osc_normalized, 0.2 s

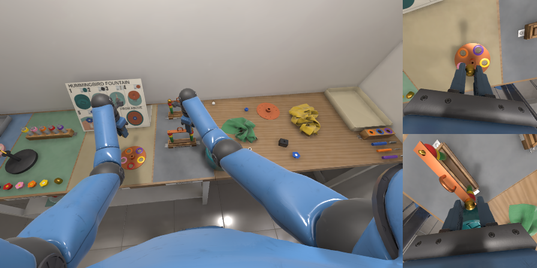R 641 -7 159, 0 -1 -100, 87 -49 0, 33. L 630 340 173, 0 0 -100, -43 -90 0, 21. Base. Camera 101 -7 891, 56 -6 -83, -11 -99 0

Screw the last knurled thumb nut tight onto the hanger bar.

[-0.003, 0.000, 0.104, 0.000, 0.000, 0.000, 0.30, -0.002, -0.092, 0.015, 0.000, 0.001, -0.070, 0.99, 0.000, 0.000, 0.000]
